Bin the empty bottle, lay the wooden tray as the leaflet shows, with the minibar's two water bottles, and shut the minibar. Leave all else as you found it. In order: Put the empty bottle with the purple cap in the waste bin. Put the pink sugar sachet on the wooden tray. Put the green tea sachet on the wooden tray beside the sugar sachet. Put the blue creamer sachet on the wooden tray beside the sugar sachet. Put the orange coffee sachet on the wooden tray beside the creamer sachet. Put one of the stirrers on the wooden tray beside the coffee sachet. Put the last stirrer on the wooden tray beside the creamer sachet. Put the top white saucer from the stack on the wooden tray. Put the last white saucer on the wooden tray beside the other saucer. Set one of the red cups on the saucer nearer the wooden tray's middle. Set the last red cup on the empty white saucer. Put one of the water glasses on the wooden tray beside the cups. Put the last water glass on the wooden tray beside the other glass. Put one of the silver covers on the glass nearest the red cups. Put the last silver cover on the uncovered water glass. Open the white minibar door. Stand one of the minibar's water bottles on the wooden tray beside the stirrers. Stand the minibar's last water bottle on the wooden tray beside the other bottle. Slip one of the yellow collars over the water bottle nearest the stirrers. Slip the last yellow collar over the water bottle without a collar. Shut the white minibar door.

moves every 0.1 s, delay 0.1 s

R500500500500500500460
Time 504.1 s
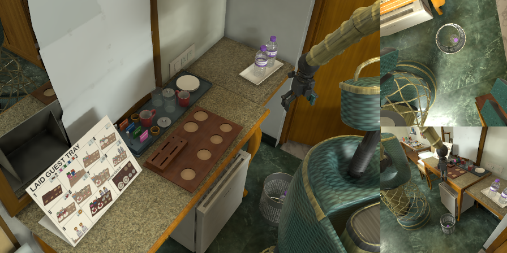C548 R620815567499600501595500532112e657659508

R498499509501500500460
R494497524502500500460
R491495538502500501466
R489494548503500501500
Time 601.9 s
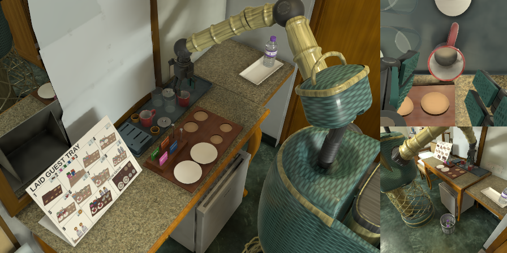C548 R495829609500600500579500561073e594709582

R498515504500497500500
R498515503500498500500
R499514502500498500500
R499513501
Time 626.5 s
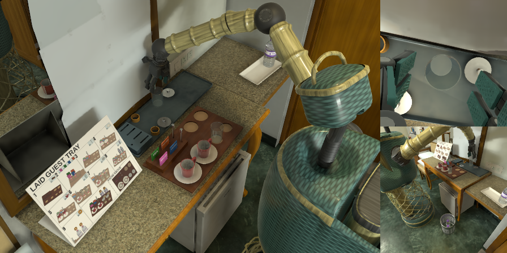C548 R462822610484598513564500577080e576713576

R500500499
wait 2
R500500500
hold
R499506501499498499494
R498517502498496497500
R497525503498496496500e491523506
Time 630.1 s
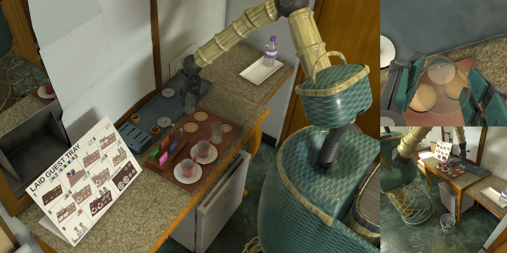C548 R503829590494599515594501534057e592688566

R546498476500519499500e507473476
R546499476499519499500
R546499476499518499500
R544499477500517499500e503477473
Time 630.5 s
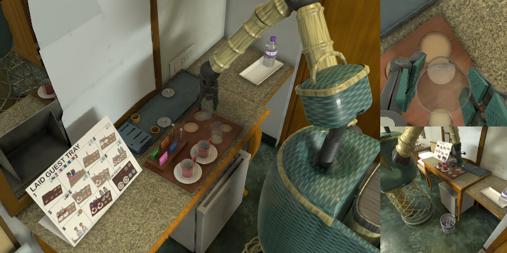C548 R524829580498599516600501506057e596676556

R536498481500514499500e502482478
R526498487500511499500e501488485
R513499494e500495493
Re500500498
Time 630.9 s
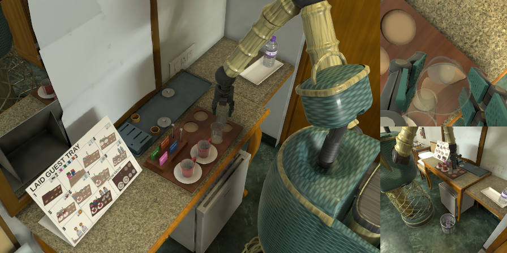C548 R540828572502599516599501484057e597668546

hold
hold
R504507497
R508516495
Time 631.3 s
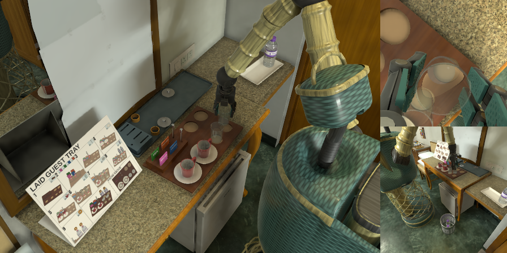C548 R541828571503599515599500483057e597668545

R506516496
R503511497
R501509498e492505502
R501508499500500500517e493505503
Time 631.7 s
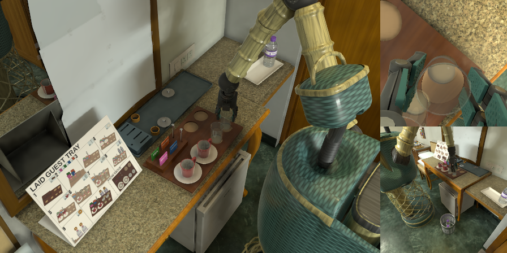C548 R543835570503599516599500483057e590669544

R500505500
hold
hold
hold
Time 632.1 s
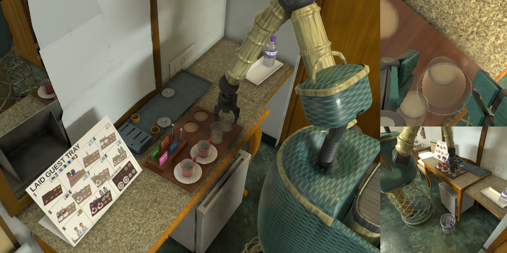C548 R543837570503599515599500483074e588671545

hold
R500484500
R497469500500501500500
R485469501499503500500e528493504
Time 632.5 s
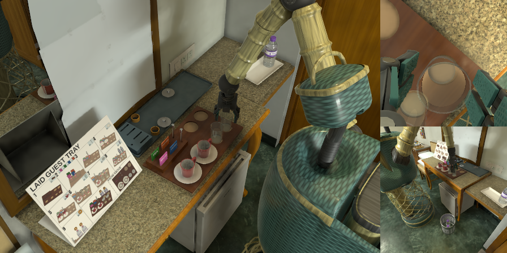C548 R543834570503599516599500483074e591669544

R469478503498505500478e513503510
R454491505497507501500e492512512
R446501505497509501500e477518513
R444506504497509501500e469523514
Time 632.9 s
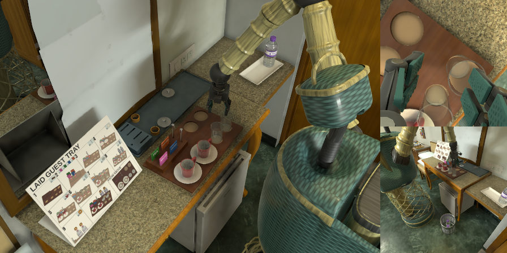C548 R531824571503599513597500476052e597669547

R445508505497509502500e468524512
R446511505497509502500e467525511
R447514505497509502500e466527510
R446515505498508502500e465529508
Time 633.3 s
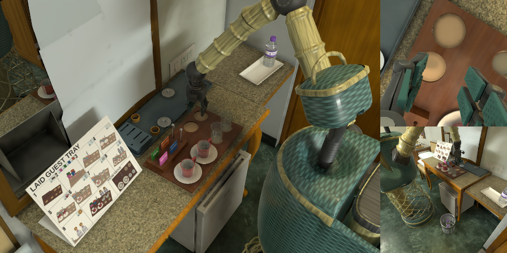C548 R507828573503600507593500462052e582680553

R446516505498508502500e466531507
R447516505497509502500e467532506
R449515504497508503500e468531504
R459512503499506502500e475525502
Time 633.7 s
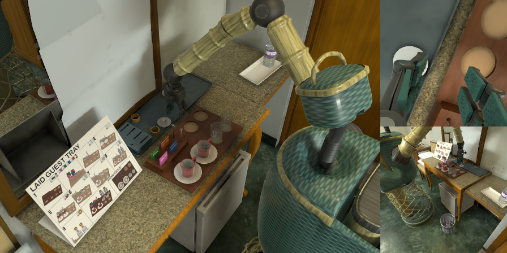C548 R483834575502600502587499450052e567694556

R472509502499505502500e483519501
R486504502e492510501
R496501501
hold
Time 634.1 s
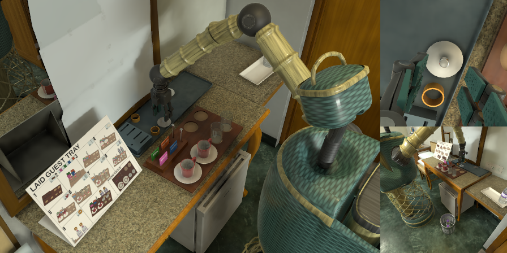C548 R470838576500600500583499444052e559702556

hold
R502509503500500500480
R503519505
R503522505
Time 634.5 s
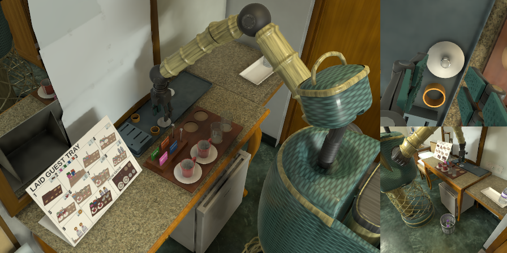C548 R470839576500600500583500444051e558703557

R502520503
R501516501
R500513500e496508503
R500508500e498505502
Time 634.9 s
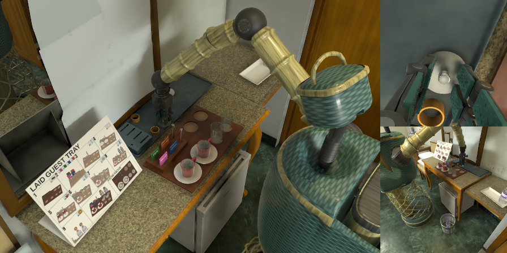C548 R471848578500600500583500444032e556708558

Re500502501
R500500500501500500490
R500500500500500500476
hold
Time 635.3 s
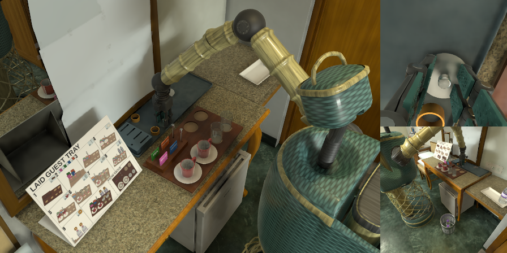C548 R471850578500600500583500444027e555709559

hold
hold
R500500499501500500496
R500500500501500500504
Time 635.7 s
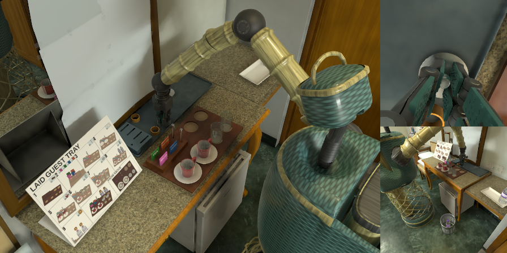C548 R471850578500600500583500444011e555710559

hold
R500500500
hold
hold
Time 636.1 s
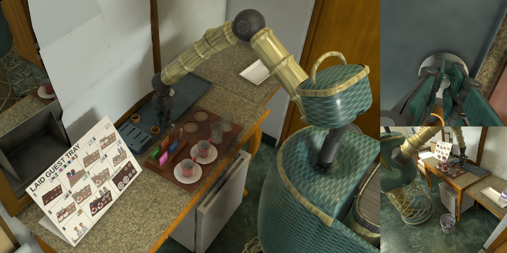C548 R471850578500600500583500444010e555709558

R503485498
R509471495
R523467489500498500500e525470498
R537471484499497499500
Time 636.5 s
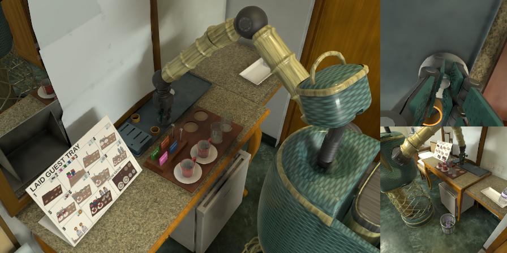C548 R473844577500600501583501444010e558704557

R543474481499497499500
R544476480499496499500e534465493
R544476479500496499500e535468493
R544476480500497499500e536469492
